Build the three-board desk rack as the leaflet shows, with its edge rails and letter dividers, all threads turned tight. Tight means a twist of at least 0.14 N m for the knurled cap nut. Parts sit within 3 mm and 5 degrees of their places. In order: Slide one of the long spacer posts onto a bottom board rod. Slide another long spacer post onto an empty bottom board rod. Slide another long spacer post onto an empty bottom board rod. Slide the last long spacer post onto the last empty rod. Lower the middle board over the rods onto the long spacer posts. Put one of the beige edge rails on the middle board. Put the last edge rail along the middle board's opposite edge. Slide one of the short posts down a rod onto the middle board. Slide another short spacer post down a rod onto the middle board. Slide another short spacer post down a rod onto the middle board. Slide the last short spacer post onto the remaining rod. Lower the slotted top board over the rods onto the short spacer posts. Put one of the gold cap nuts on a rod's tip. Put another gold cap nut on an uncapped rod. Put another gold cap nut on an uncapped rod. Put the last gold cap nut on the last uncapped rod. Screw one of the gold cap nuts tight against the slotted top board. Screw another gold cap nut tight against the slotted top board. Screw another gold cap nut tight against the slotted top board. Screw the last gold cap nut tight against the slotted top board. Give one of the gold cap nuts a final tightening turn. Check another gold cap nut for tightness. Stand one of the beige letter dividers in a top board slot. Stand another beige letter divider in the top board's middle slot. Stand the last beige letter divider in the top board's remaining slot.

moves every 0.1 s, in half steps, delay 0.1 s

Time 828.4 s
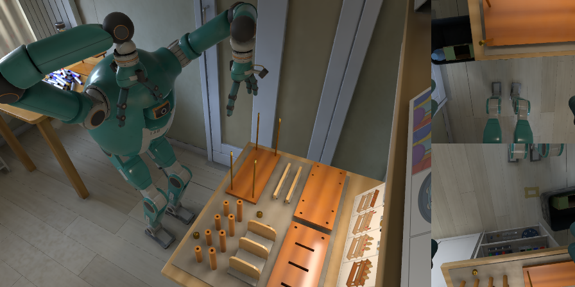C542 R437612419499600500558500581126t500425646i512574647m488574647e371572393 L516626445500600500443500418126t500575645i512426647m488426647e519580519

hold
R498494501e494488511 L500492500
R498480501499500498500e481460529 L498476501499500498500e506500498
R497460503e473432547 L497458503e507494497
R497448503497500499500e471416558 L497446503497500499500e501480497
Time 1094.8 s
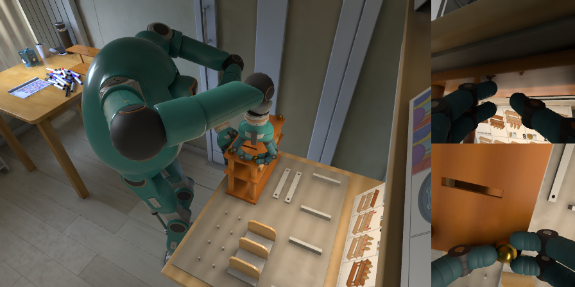C542 R519639387500600500590500456010t500486628i512514630m488513629e462570339 L516676417543561434583500555012t500515645i512486647m488486647e513633526

R500500500501620502500t500506497
R501502502501620502500i500493496m500496498
R501502502501620502500t500505498i500494497 Li500497501
R500502500503620501500t500504498i500495497m500497498e499494503
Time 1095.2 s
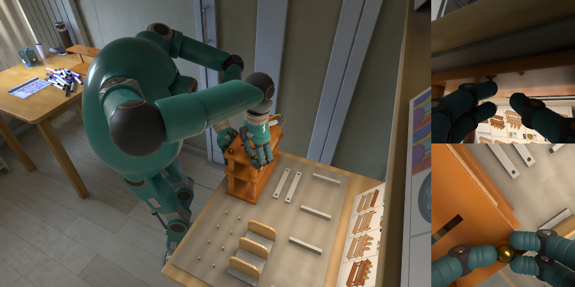C542 R519638388500600500522500403010t500486629i512514631m488513630e463569339 L515676417543561434583500555012t500515645i512486647m488486647e513633526

R502502499503620501500
R502502499501620502500t500503498m500498499
R502502499501620502500e501492504
R502500499503620501500i500496498
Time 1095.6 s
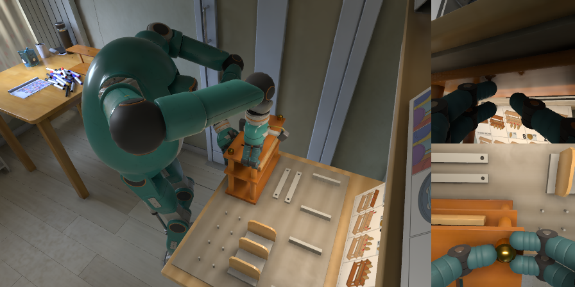C542 R520639388500600499439500421011t500486629i512514630m488513630e463568340 L516676417544561434583500555012t500515645i512486647m488486647e513633526

R502500499503620501500t500504498 Li500497501
R502500499501620502500i500495498e501492504
R501500497501620502500
R501500497501620502500 Li500497501
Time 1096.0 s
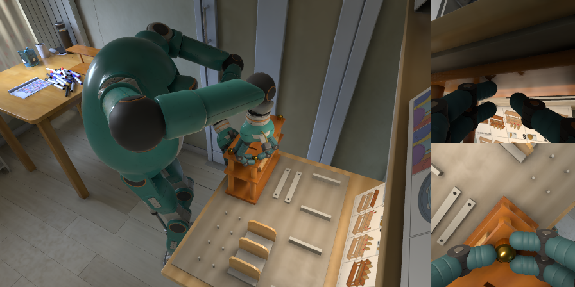C542 R520639387500600500400500498011t500486629i512514631m488513630e463566341 L516676417543561434583500555012t500515645i512486646m488486647e513633526

R501500497503618501500m500497499e497490503
R501500497501618502500
R501500497500620500500
R499500498500622500500
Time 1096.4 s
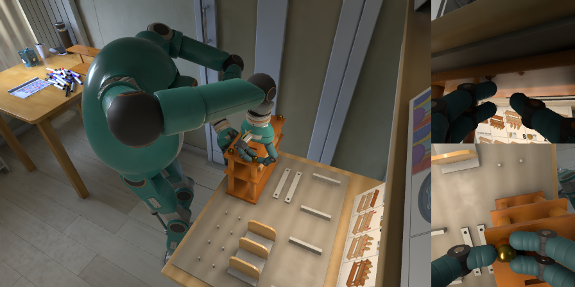C542 R520639387499600500435500576011t500486628i512514631m488513630e462565341 L516676417544561434583500555012t500515645i512486646m488486647e513633526

R499500498501620502500e496492501
R499502498503620501500
R499500498501620502500m500498499
R497500499501612502500t500503499i500496498e496492501
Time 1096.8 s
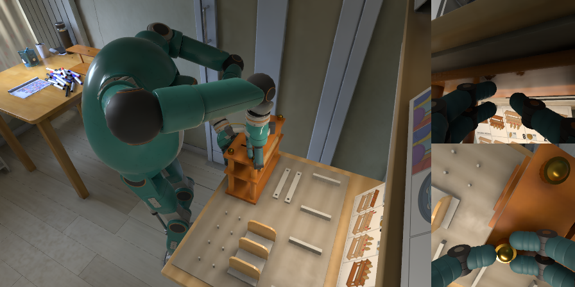C542 R519639387500600500517500598010t500486628i512514631m488513630e461564341 L516676417544561434583500555012t500515645i512485646m488486647e513633526

R499502498501572502500 Li500498501
hold
R499500498500504500500t500502499 Li500499502
hold
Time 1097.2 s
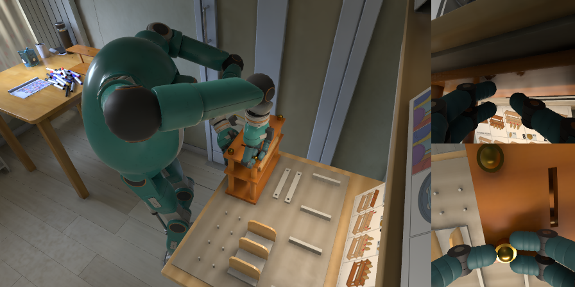C542 R519639387500600500557500583011t500486629i512514631m488513630e461563342 L516676417544561434583500555012t500515645i512485646m488486647e512633526

Rt500503499
R502502499500498500500t500502499i500497498m500498499
R502502499500494500500t500501500i500499500m500499500 Li500498501
R501500497500482500500t500499500i500501500m500501500
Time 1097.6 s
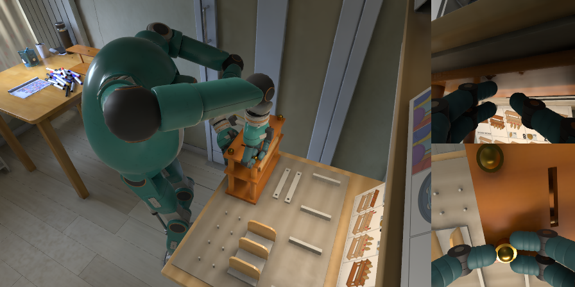C542 R519639387500600500556500583011t500486629i512514631m488513630e461563342 L515676417544561434583500555012t500515645i512486647m488486647e512633526

R501500497500444500500t500498500i500502500m500503500
R502500499499404498500t500496500i500503500m500504500
R502500499499386498500t500495500i500504500m500505500e502502499
R502500499499380498500i500504499m500504500
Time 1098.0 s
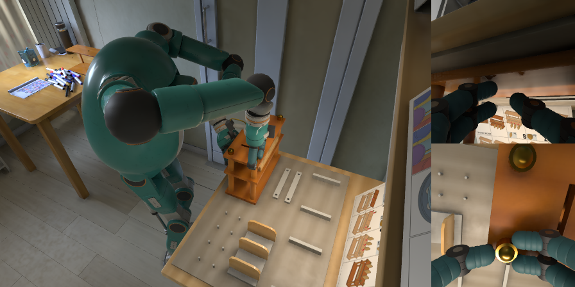C542 R519639386500600500509500600016t500483629i512517631m488516630e461564341 L515676417543561434583500555012t500515645i512486647m488486647e513633526

R503500501499380498500 Li500497501
R503500501499380498500
R503500501497380499500t500499501e505500502
R503500501497380499500
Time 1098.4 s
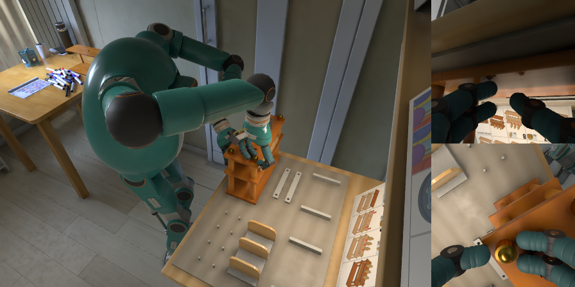C542 R520639387500600500429500571022t500480629i512520630m488519630e462565341 L516676417544561434583500555012t500515645i512486647m488486647e513633526

R501500504499380498500
R501502502499382498500
R501500502499380498500
R499500503499382498500e503502501
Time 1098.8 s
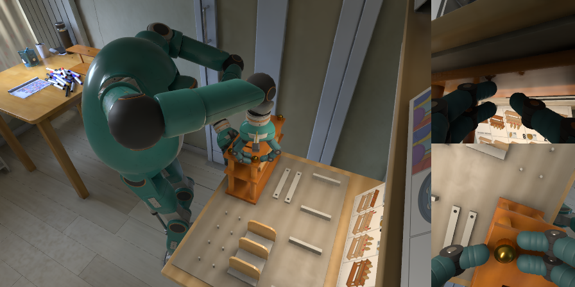C542 R520638387500600500400500490023t500479630i512520630m488519630e462567340 L516676417544561434583500555012t500515645i512486646m488486647e513633526

R499502503499380498500
R498500501499380498500
R497500499497380499500
R500500500499382498500e500500500
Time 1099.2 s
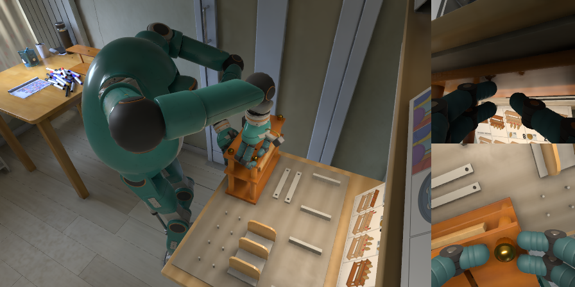C542 R519638388500600500444500417023t500479630i512520630m488519630e462568340 L516676417544561434583500555012t500515645i512486647m488486647e513633526

R500502500499380498500
R498500501499380498500
R497500499499382498500
R499500496499382498500
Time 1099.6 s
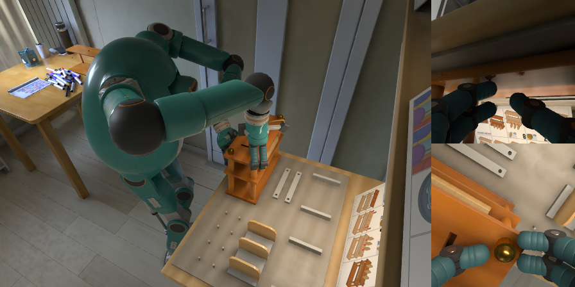C542 R519638388500600500529500404023t500479630i512520630m488519630e462569339 L516676417544561434583500555012t500515645i512486646m488486647e513633526

R499502496497380499500e499504498
R499502498497380499500
R500500500499380498500
R499500498500390500500e499504498
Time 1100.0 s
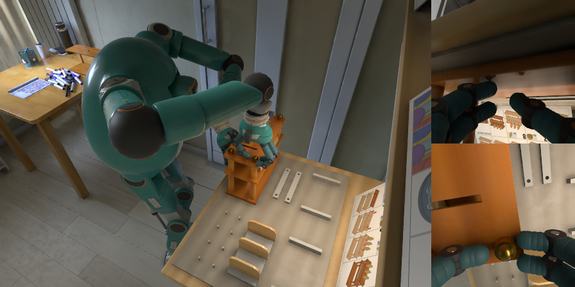C542 R519639387500600500592500461023t500479630i512520630m488519630e462571338 L516676417544561434583500555012t500515645i512486647m488486647e513633526

R501500497500430500500
R502500499500474500500
hold
hold
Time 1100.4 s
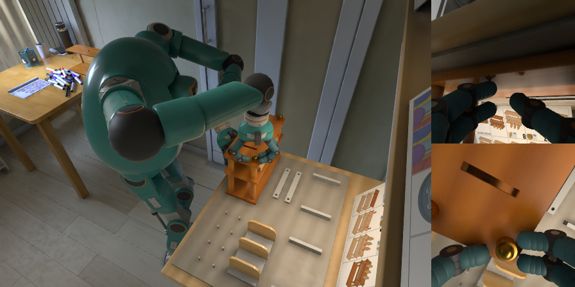C542 R519638387500600500600500503023t500479630i512520630m488519630e462571338 L516676417544561434583500555012t500515645i512486647m488486647e513633526

Rt500505500i500496500m500496500
R500502500500504500500i500495500m500495500
R500502500500508500500t500505500
R500502500500510500500t500503500i500495500m500496500
R500500500500514500500t500500499i500499500m500499500
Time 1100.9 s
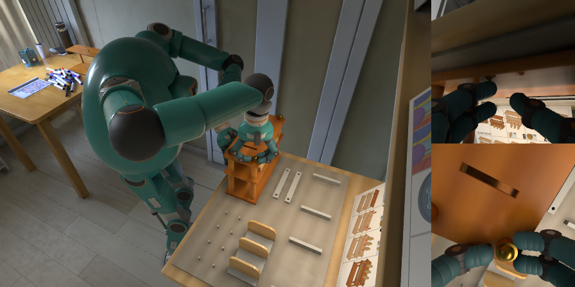C542 R519639387500600500600500499014t500484630i512516630m488515630e462571338 L516676417544561434583500555012t500515645i512486647m488486647e513633526

R500500500500526500500t500502497i500497498m500497498
R500500500501562502500t500505496i500495497m500495497
R501500502501598502500t500502498i500497498m500498498e502488506 Li500498501
R501500502501614502500t500502499m500497499
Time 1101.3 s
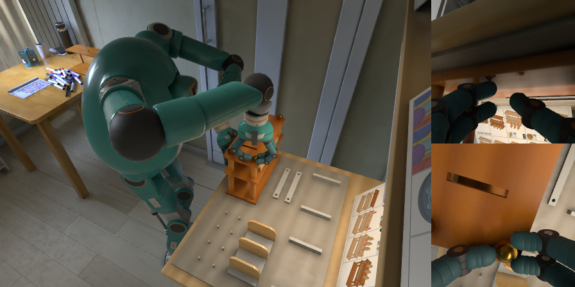C542 R519639387500600500594500466011t500486628i512515630m488513630e462570339 L516676417544561434583500555012t500515645i512486647m488486647e513633526

R501500502501616502500t500503499i500496498
R500500500501618502500t500504498m500496498
R500500500501616502500i500495498 Li500498502
R503500501501616502500t500505497i500495497e501492504
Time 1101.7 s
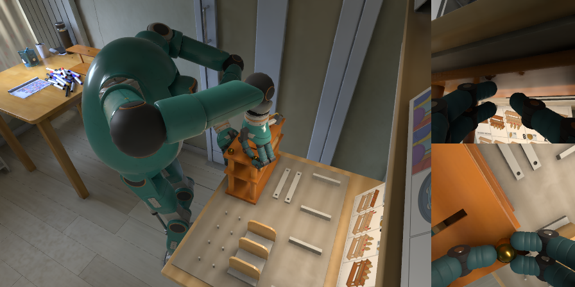C542 R519639388500600500536500407011t500486628i512514630m488513630e462569339 L516676417544561434583500555012t500515645i512486646m488486647e513633526

R503500501501618502500t500507497i500493497m500494498
R502500499500620500500
R502500499500618500500t500506498e499492503 Li500498501
R502500499503618501500
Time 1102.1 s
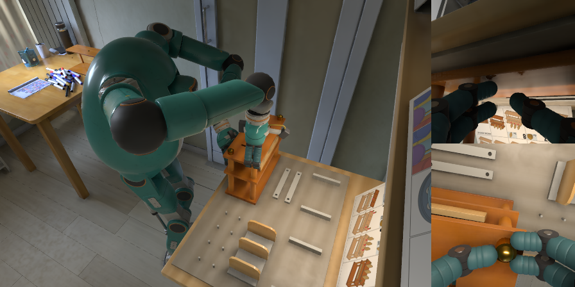C542 R520639388500600500451500413010t500486628i512514630m488513630e463568340 L515676417543561434583500555012t500515645i512486647m488486647e513633526

R502500499503616501500t500505498m500495498
R501500497501618502500i500494498m500496498e499492503
R501500497501616502500t500504498i500495498
R501500497501618502500m500497498
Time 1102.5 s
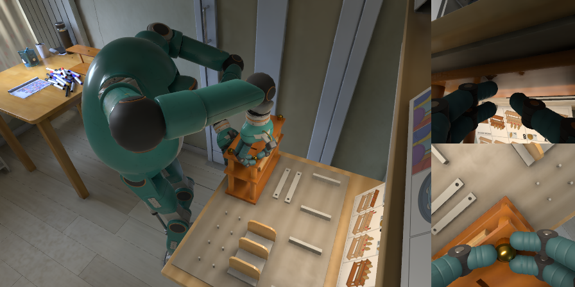C542 R520639387500600500402500480010t500486629i512514631m488513630e463566341 L515676417543561434583500555012t500515645i512486647m488486647e513633526

R501500497501620502500t500503498i500497498
R501500497500618500500t500502500i500498499m500498499e496492501
R499500498500618500500 Li500497501
R500500500503618501500t500502499
